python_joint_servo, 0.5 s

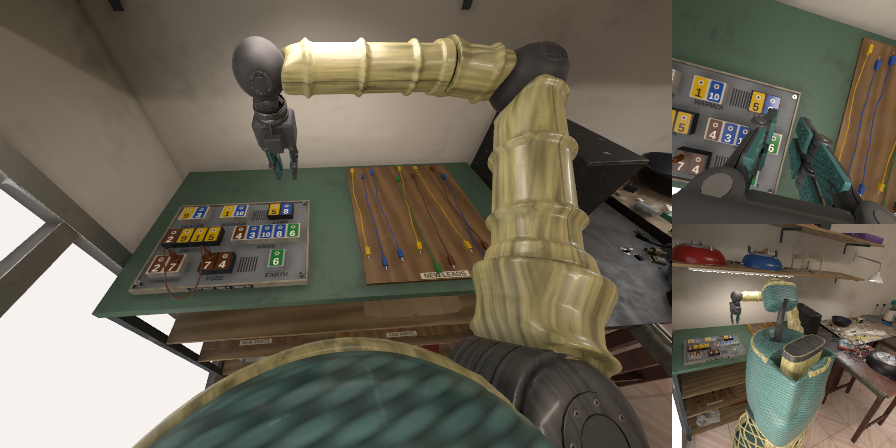R joints 117 42 85 119 99 93 97, 637 -102 213, 25 -9 -97, -35 -94 0, 26. Torso joints 497. Base. Head -22 46. Camera 125 -31 526, 64 -26 -72, -38 -93 0
arm.servo_j([2.046, 0.728, 1.475, 2.080, 1.724, 1.625, 1.685])
arm.gripper.move(0.026)
torso.move(0.497)
base.move(0.000, 0.000, 0.000)
head.move(-0.387, 0.804)

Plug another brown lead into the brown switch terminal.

arm.servo_j([2.071, 0.992, 1.410, 2.199, 1.462, 1.628, 1.546])
head.move(-0.385, 0.804)
